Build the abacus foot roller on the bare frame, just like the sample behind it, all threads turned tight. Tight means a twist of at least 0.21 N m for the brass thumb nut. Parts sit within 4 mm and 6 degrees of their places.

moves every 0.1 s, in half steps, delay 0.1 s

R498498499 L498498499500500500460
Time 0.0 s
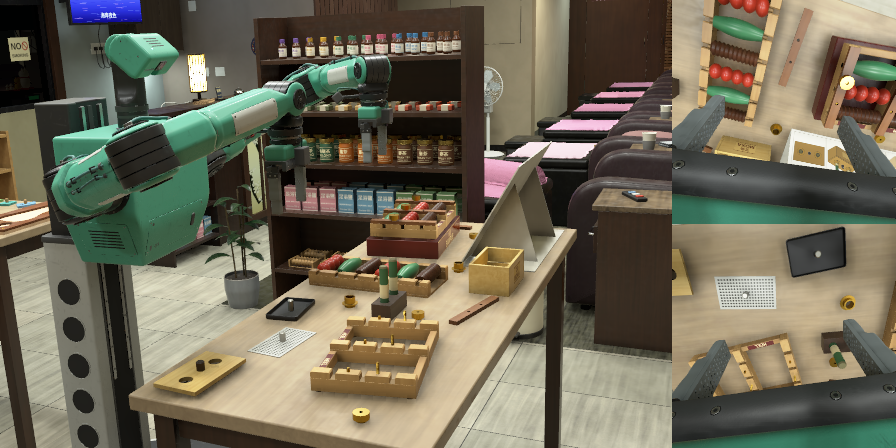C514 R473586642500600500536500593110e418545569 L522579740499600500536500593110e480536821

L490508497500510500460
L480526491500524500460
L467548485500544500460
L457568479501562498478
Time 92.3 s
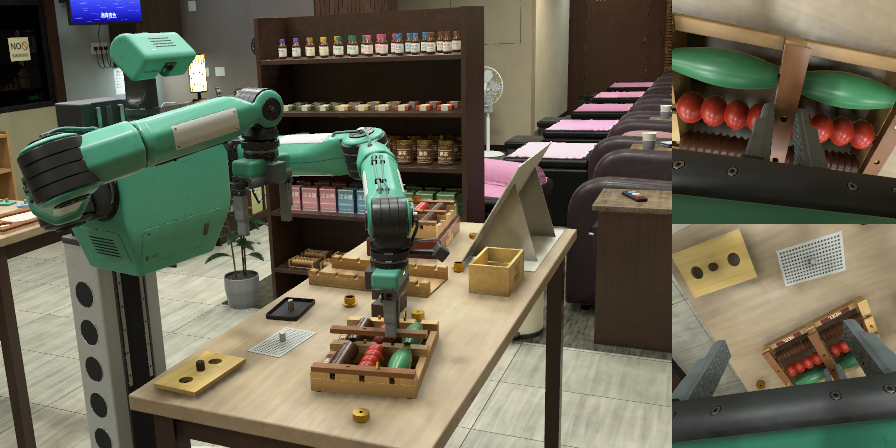C514 R464586601500600500559500581110e392545545 L520636589500600501473501404019e514566680

L501508503
L499508502
L499510502
L498510504
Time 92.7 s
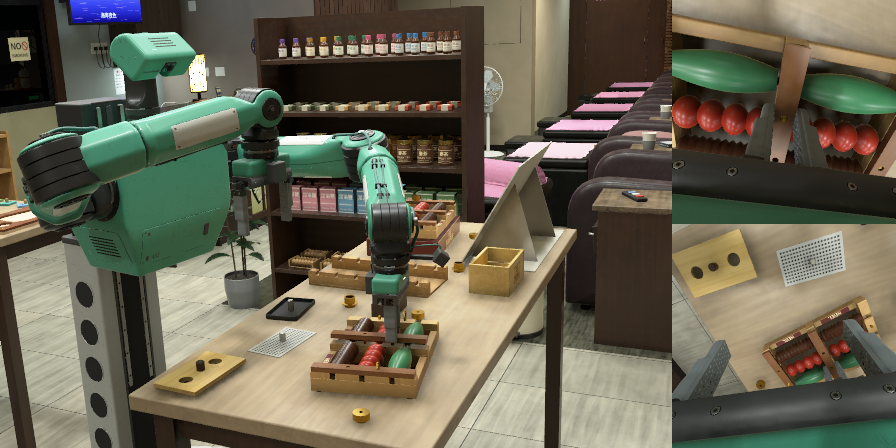C514 R464586601500600500559500581110e392545545 L520639589500600501473501404019e514567680

L498510504
L498508504
L499506502
hold
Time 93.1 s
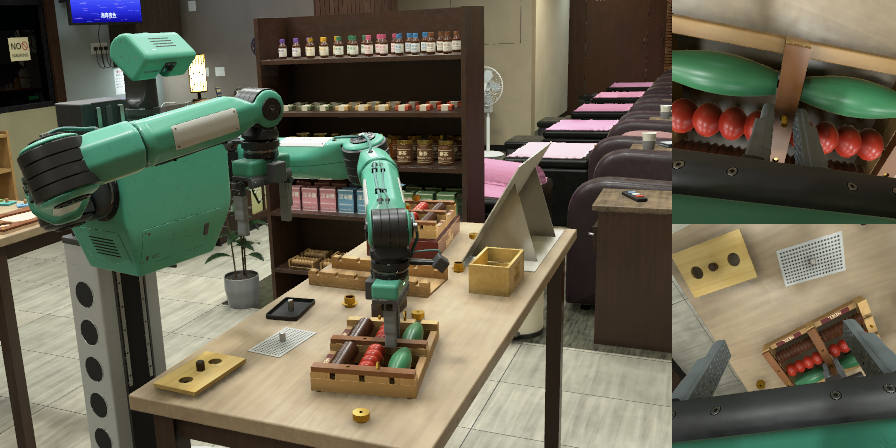C514 R464586601500600500559500581110e392545545 L520641589500600501473501404019e514568679

hold
hold
L499498502
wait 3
L499498502500500500515
hold
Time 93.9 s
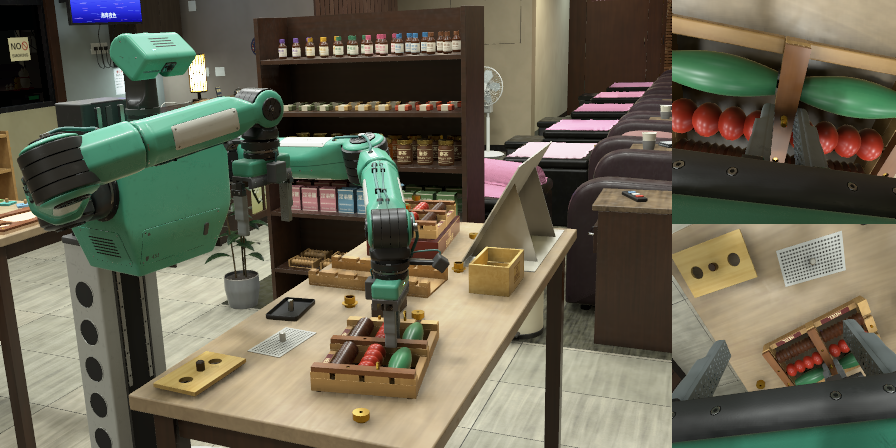C514 R464586601500600500559500581110e392545545 L520641589500600501473501404019e514568679

hold
L500498504
L500494504
L500476504
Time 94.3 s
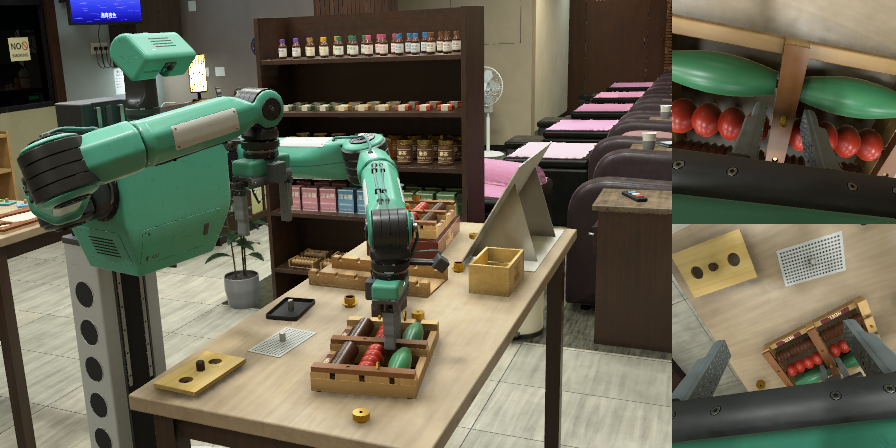C514 R464586601500600500559500581110e392545545 L520641589500600502473502404034e514568680

L502456508500494500500
L516452538500476500500
L531460574500458500500e537470566
L545476597499448502500e544470586
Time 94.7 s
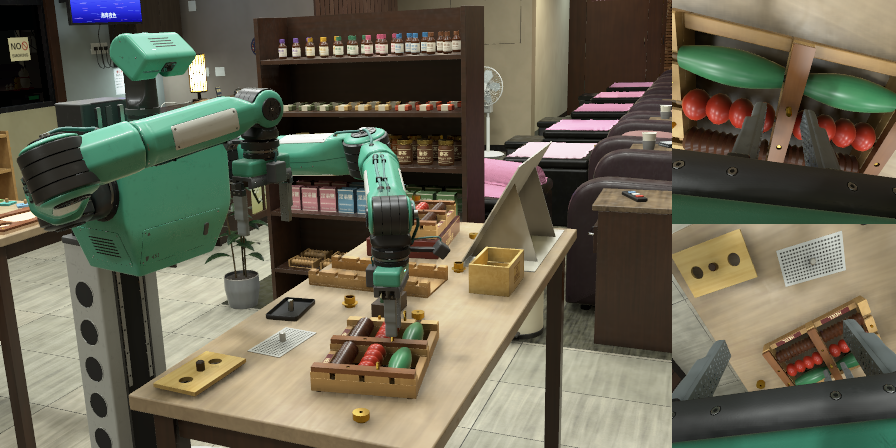C514 R464586601500600500559500581110e392545545 L522633594500600502484502401034e518563688

L547490603499446502500
L546496605500446500500
L547496603500446500500
L547498603500446500500e525490589
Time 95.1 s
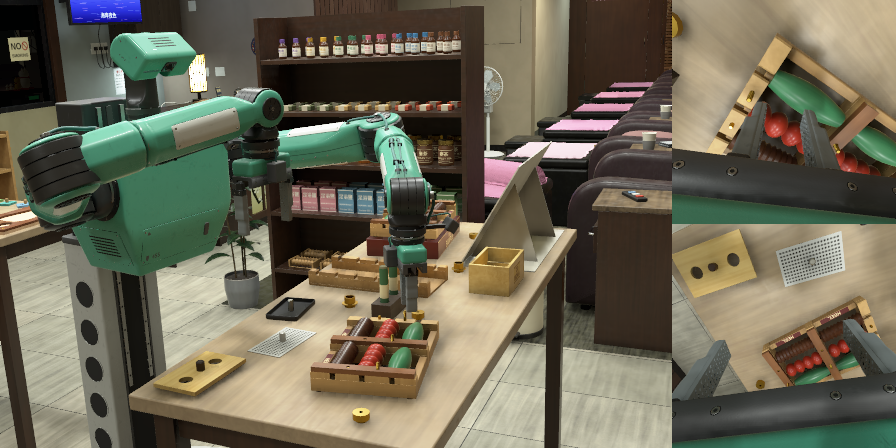C514 R464586601500600500559500581110e392545545 L532631615500600501523501403034e527559709

L546500605502446501500e518490587
L544498604502448501500e514494592
L541498604500448500500e510496590
L535498608500446500500e506496594
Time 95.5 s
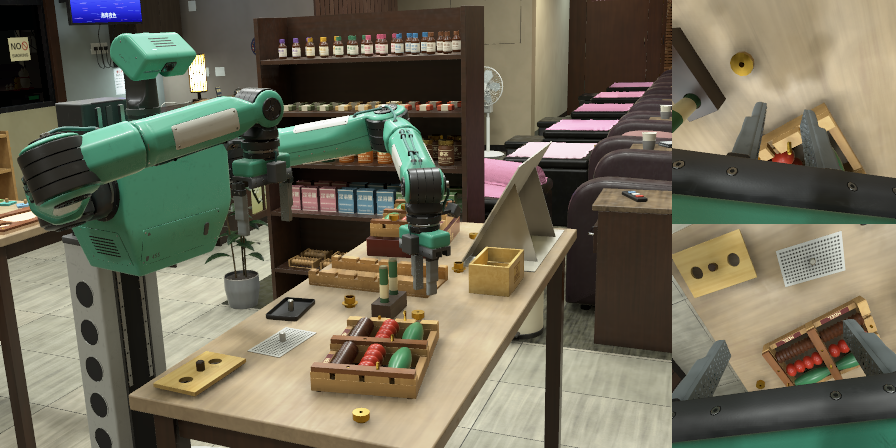C514 R464586601500600500559500581110e392545545 L542631637499600500559501419034e530557730

L529496609500446500500e500498596
L519498611502446501500e495500597
L512498611502446501500e490498594
L503496611501446498500
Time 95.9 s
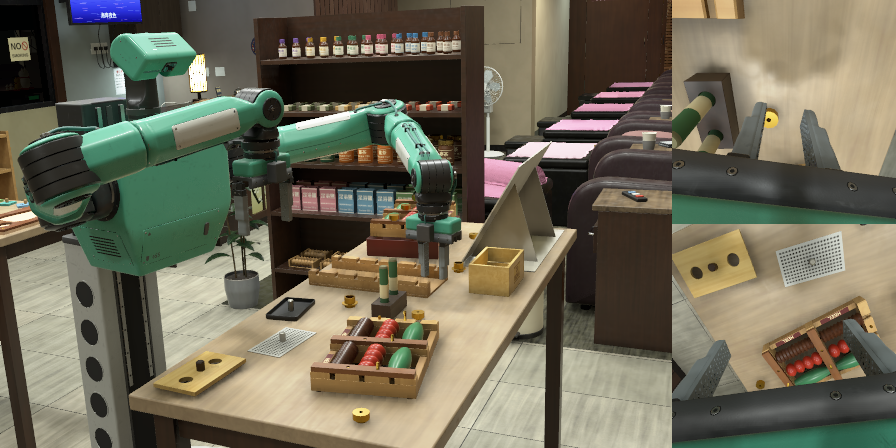C514 R464586602500600500559500581110e392545545 L547631660499600500586501449034e529556752

L496498612501448498500
L487498611500448500500
L479498609500446500500
L471496607502446501500
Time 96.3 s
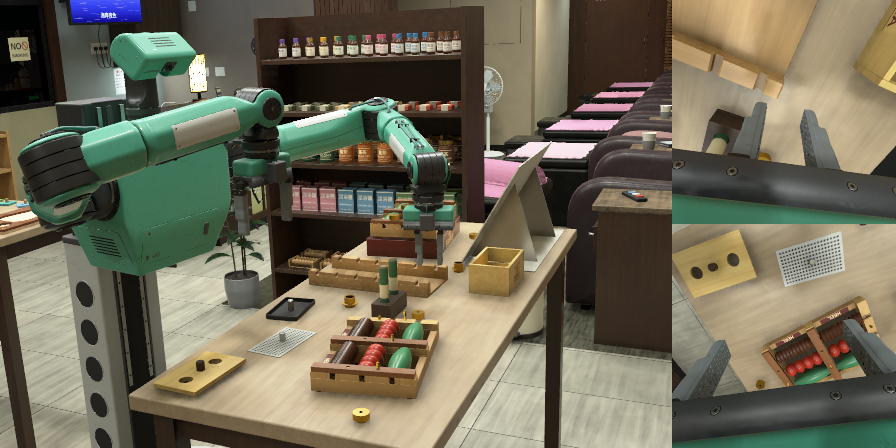C514 R464586602500600500559500581110e392545545 L546631684500600499599500486034e523558775

L465498606502446501500e454514593
L460498606502446501500
L458498607500446500500
L459496605500446500500
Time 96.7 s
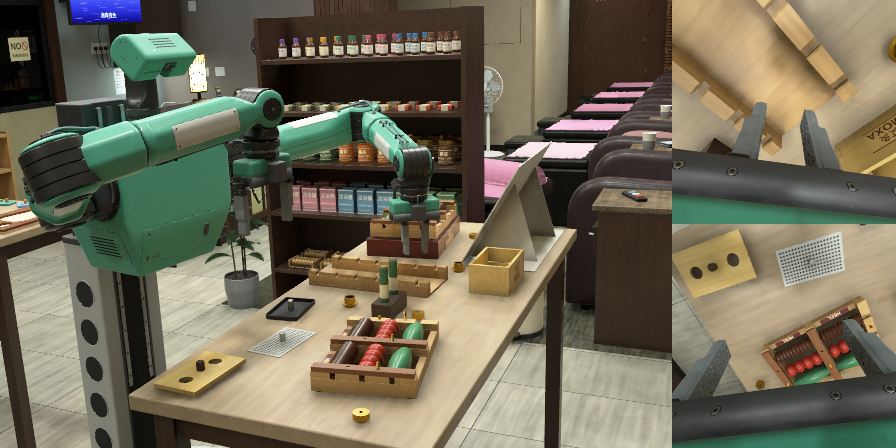C514 R464586602500600500559500581110e392545545 L539631706500600500597501526034e511564797

L459498605502446501500
L457498604502448501500
L458504602502448501500
L462524595502446501500
